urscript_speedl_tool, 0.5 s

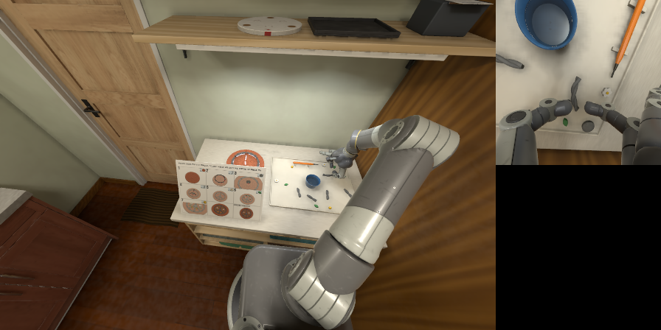R 499 776 597, -2 99 15, -10 -16 98, 19, tips 0 -22 158, 30 122 159, 0 20 160, -30 125 157. Base. Camera 1702, 0 77 63, 100 0 0

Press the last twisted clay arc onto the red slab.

speedl(in_tool([-0.028, -0.009, 0.023, 0.00, 0.00, 0.01]), a=5)
rq_move(222)
set_thumb([0.000, 0.000, 0.000])
set_index([0.000, 0.000, 0.000])
set_middle([0.000, 0.000, 0.000])
set_ring([0.000, 0.000, 0.000])
set_base([0.000, 0.000, 0.000])
